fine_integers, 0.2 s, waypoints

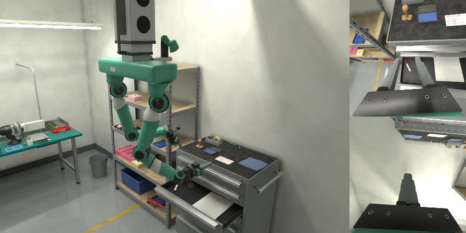R 297 -293 670, 100 -7 0, 7 100 0, 0. L 433 112 609, 65 18 -74, 16 -98 -10, 42. Base. Camera -786 -1131 1390, 66 69 -30, 73 -69 1
29702,-29280,67030,562,15730,-571,0,43343,11233,60872,-27854,-1701,-10627,4200,0,0,0

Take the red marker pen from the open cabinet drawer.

29703,-29293,62361,609,15804,-646,0,43349,11227,56230,-27852,-1644,-10629,4200,14,-59,-2
